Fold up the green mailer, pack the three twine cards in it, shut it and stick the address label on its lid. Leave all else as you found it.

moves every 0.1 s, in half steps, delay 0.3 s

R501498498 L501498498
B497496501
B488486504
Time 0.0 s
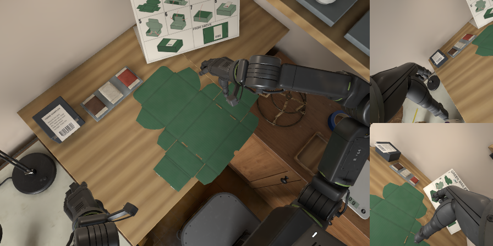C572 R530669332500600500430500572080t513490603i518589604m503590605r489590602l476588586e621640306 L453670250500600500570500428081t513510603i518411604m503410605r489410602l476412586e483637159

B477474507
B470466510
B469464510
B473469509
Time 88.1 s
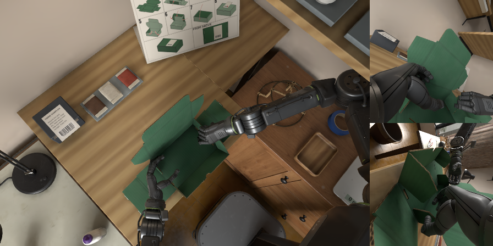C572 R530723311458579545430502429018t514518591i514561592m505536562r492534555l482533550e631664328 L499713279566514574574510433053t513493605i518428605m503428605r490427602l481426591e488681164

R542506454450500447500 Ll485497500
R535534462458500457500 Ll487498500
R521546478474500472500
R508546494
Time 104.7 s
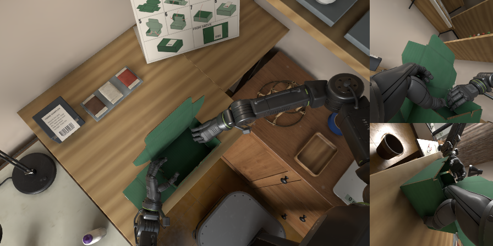C572 R528731312469589533430502429024t513523603i518561605m503560605r490558602l477559592e626670327 L499717277568513572559549435053t517494605i518428605m503428605r490427602l483444591e489686169

R505504507505500504500t502514496i500487497m500493498r500497500l500498500
R503504505505500504500t502515496i500486497r500496499
Rt503516495i499485496m500492498r500495498l500498500
Rt503517494i499485496m501491497r500495498
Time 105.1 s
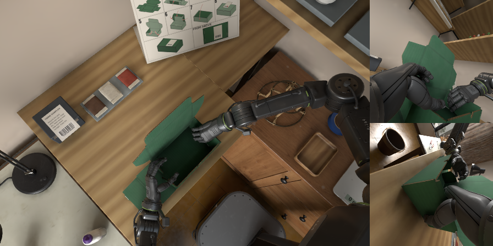C572 R529731313469588537429505430020t513526603i517560605m503559605r490556603l477557592e627670327 L499716277568513572559549436054t515494605i518428605m503428605r490427602l482445591e489686169

Rt503518493i499484495l500498500
Rt504520492m501491497
hold
Rt504521492i499483495m500491497
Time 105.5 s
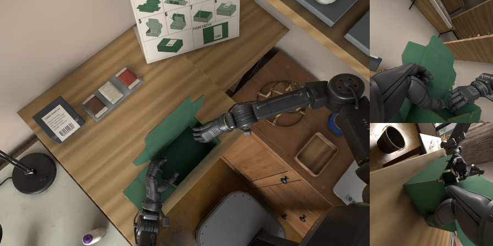C572 R529732313468586539429505430017t512528603i518558605m503557605r489554602l477555592e628671326 L499716277568513572559549436054t515494605i518428605m503428605r490427602l482445591e489686169

R502502504t504522491m500490497r501496499
Rt504523490i499482494m500490496l500499500
Rt504524490i499481494m500489496
hold
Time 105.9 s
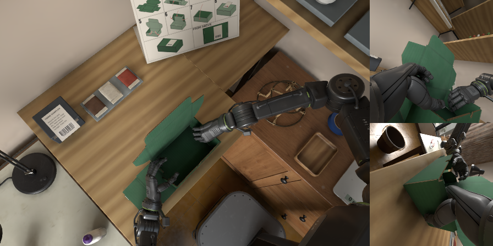C572 R529732313468586539429505430016t512528603i518557605m504556605r489554602l477554592e628671326 L499716277568513572559549436054t515494605i518428605m503428605r490427602l482445591e489686169

hold
hold
hold
hold
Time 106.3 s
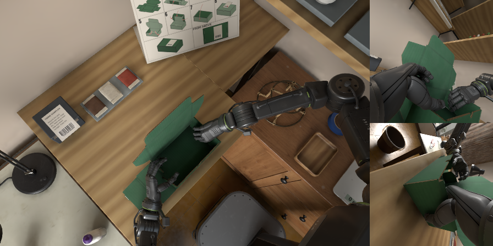C572 R529732313468586539429505430014t512529603i517556605m503555605r490553602l476553592e628671326 L499716277568513572559549436054t515494605i518428605m503428605r490427602l482445591e489686169

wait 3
R500510503510504506500t505521491i500484494
R499516502520506514500t505519493i500485495m500491496
R500524500524504518500t505517493
R501528498523502519500t505517494i500488496m500493497
R502528501517502517500
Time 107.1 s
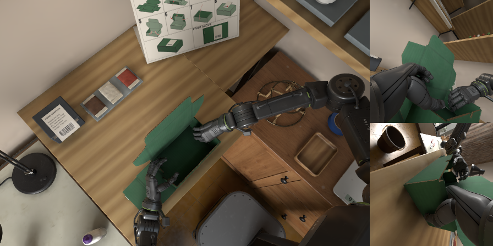C572 R529732313467585542428506431013t512529603i517556605m503555605r490553602l476553592e629672326 L499716277568513572559549436054t514494605i518428605m503428605r490427602l482445591e489686169

R502532501512500513500t503519493i500492498m501497499
Ri500493498 L499510502
Rt502519493
Rt503518493
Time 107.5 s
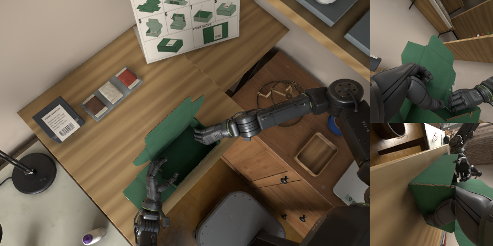C572 R529732313460576551426506433011t512528604i517552604m503551604r490551601l476553592e631676325 L499716277568513572559549436054t514494605i518428605m503428605r490427602l481445591e489686170

hold
hold
Rt503515495i500496499m500499500
R502528501t502514496i500497499
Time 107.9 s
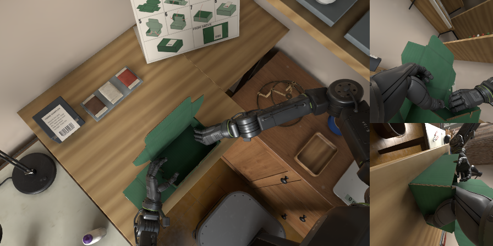C572 R529733313461577551427507433010t511528603i517551604m504551604r490550601l476553592e630676325 L499716277568513572559549436053t514494605i518428605m503428605r490427602l481445591e489686170

Rt502512496i500498499m499500500
Rr500501501
Rt502511497i500498500
R502528501509500511500
Rt502510497m501500500r500499500
Ri500498499
hold
R502528501505500510500t501507498i500499499
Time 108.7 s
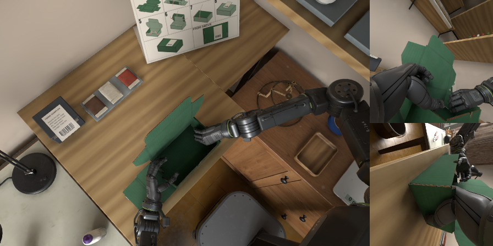C572 R529733313461576551426508433011t512527603i518552604m503551604r490551602l476553592e630676325 L499716277568513572559549436053t514494605i518428605m503428605r490427602l481445591e489686169

R499516504500498503500t500503499i500499500
R496504507493496496500t500499500i500500501r500501500l500501500
R495496509485494490500i500501500m500502500r500502500l500502500 L499506502
R494488510478496486500t501499500i500502500m500503500r500503500l500503500 L500502500
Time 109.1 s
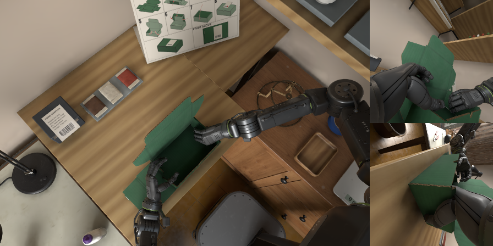C572 R529733313462578550427507432012t511527603i518552604m504551604r490550602l476553592e630676325 L499716277568513572559549436053t514494605i518428605m503428605r490427602l481445591e489686169

R496488507481496489500e482458509 L500498500
Rt500499500 L501496498
L501496498
R503498500500500500500 Lt498501500
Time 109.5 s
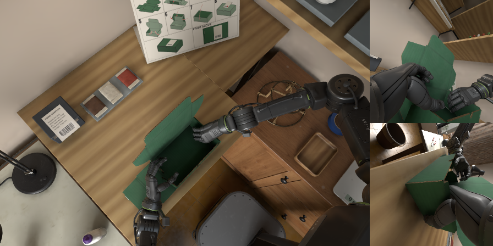C572 R528732313466585541429506430016t512525603i518555605m504554604r490552602l476555592e628671326 L499716277568513572559549436054t513495605i518428605m503428605r490427602l481445591e489686169

hold
hold
Ri500498499
Ri500497499
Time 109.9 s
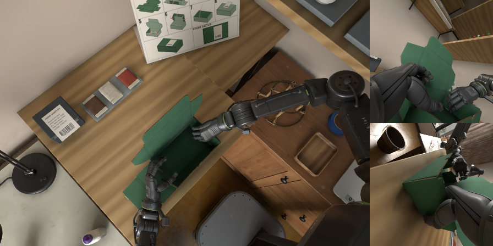C572 R528731314467586538430505429018t512525603i518556605m504555604r490553602l476556592e627668327 L499715277568512572559549436056t509496604i518428605m503428605r490427602l479446592e489686169

hold
Rt501500501i500502501m500500501r499498500l500497500
R503500500t501502501m500498501r499496500l500494500
R503502503t501503501i500502501m500497501r500496500
Rt500504500m500501500r500501500l501494500
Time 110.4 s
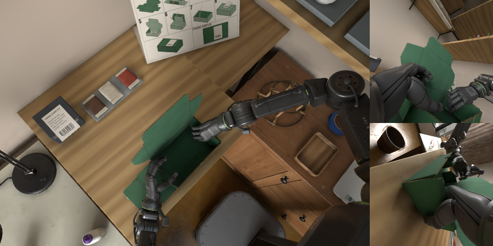C572 R528731314467586538430505429018t512524604i518556605m504555604r490553602l476555592e627668327 L499715277568512572559549436056t509496604i518428605m503428605r490427602l479446592e489686169

R503504503t500505500r500501500l501494500
Rt501511496i499493498m500496498r500497499l500502500
Rt503523490i499486496m500492498
Rt505532482i499481493m500489496r501495498
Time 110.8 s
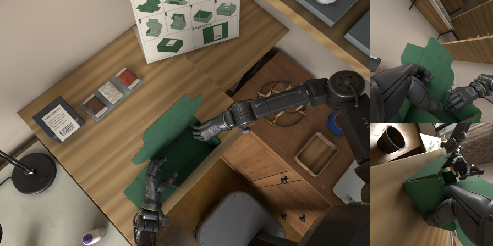C572 R528732314467586538430505429017t512527605i518558606m504556605r489553602l477548592e627668327 L499715277568512572559549436056t509496604i518428605m503428605r490427602l479446592e489686169

Rt505529484i500485494m500491497r501495498
Ri500486495m500491497r501494498l501498499
R500498497t504525487
hold
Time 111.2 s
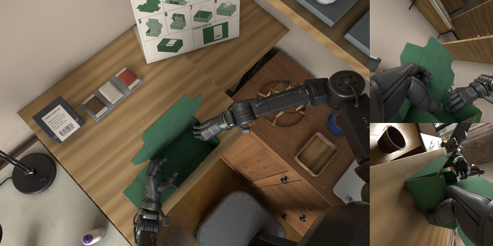C572 R529732315467586538430505429006t512533602i517552604m504552604r489551602l476551592e627668327 L499715278568512572559549436056t509496604i518428605m503428605r490427602l479446592e489686169

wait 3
R501498498
R503496497
R504496495
R504496495
hold
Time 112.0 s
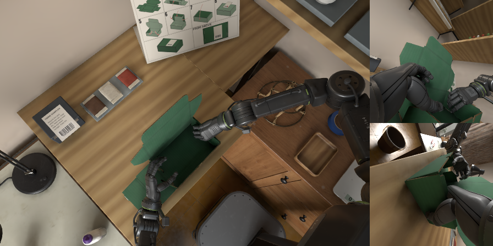C572 R528732314467586538430505429005t512533602i518551604m503551605r490551602l477550591e627668327 L499715277568512572559549436056t509496604i518428605m503428605r490427602l479445592e489686169

hold
hold
R502508494510504506500t504523488i499488495m500492496l499500500
R502514491521506512500t504520490i499490496
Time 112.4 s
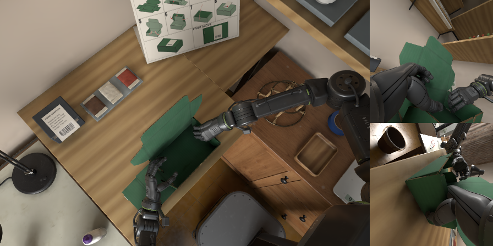C572 R529732314467586538430505429005t512533602i518551604m503551605r490551602l477550591e627668327 L499715277568512572559549436056t509496604i518428605m503428605r490427602l479445592e489686169

R502520491524506518500t503518492i499491497m500493497r500495498
R504522493522504521500t503517493i499493498m501494498l501500500
R505526494517502517500t503516493i499495498m501495498r500497499
R505530497514500514500t503518493i499495498m500497499r500499500
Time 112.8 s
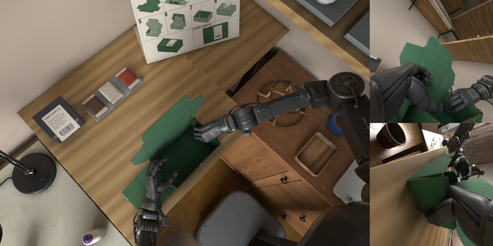C572 R529732314464581546428507431005t512532603i518550604m503550604r490550602l476550591e629671326 L499715277568512572559549436056t509496604i518428605m503428605r490427602l479445592e489686169

R500500503498498499500
Rt504519492r500499500 L500500503
R499498504497498500500
Ri500495498
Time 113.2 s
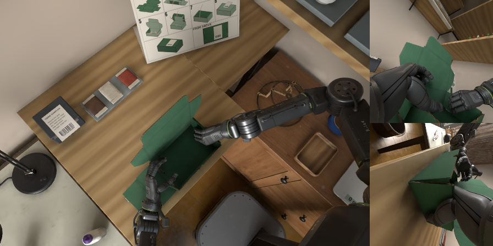C572 R528732313461576552426507433005t511530603i517548603m504549604r489549601l478550591e630675325 L499715277568512572559549436056t509496604i518428605m503428605r490427602l480446591e489686169

Rr500497499
R501506498503498505500t503516493
R504520498508498512500
R505532497511498518500
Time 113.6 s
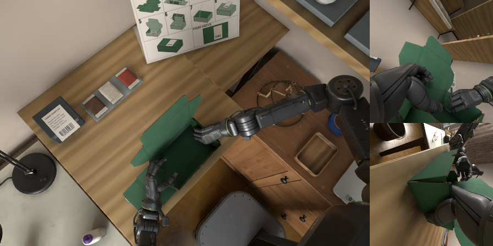C572 R528732313463578550426508433005t511532603i517549603m503549604r489549602l478550591e629673326 L499715277568512572559549436056t509496604i518428605m503428605r490427602l480446591e489686169

R507534498511498515500i500497499m500498499r501498500
hold
hold
hold
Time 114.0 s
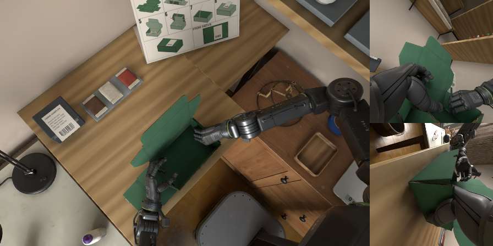C572 R528732313459575552426506433005t511530603i517548603m503549604r489549602l478550591e630675325 L499715277568512572559549436056t509496604i518428605m503428605r490427602l480446591e489686169

hold
R506528502t504516494m501499499
Rt504514495i500499499l499501500
Rt504512496i500499500
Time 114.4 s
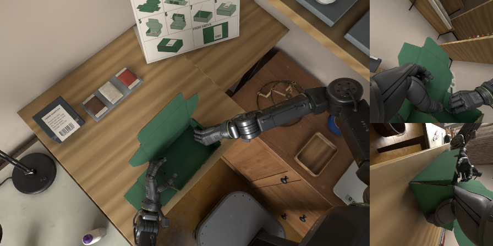C572 R528733313460575552426508433005t510531603i517548603m503549604r490549602l478550591e630675325 L499715277568512572559549436056t509496604i518428605m503428605r490427602l481445591e489686169

Rt504511496m500499500r500499499
Ri500500501m499500500
Rt504510497
hold
hold
